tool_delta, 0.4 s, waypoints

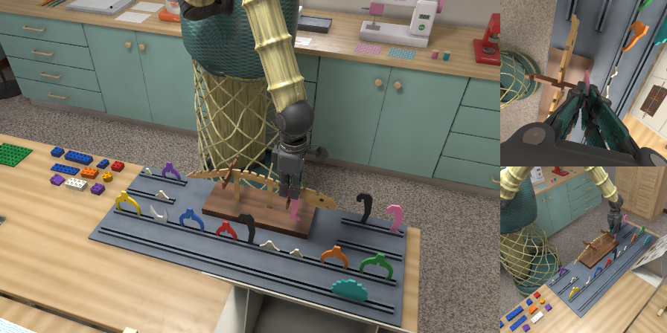R 99 763 780, 0 100 0, -31 0 -95, 6. Base. Camera 935, 0 66 75, 100 1 0

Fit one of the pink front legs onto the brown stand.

R498500505499501499494
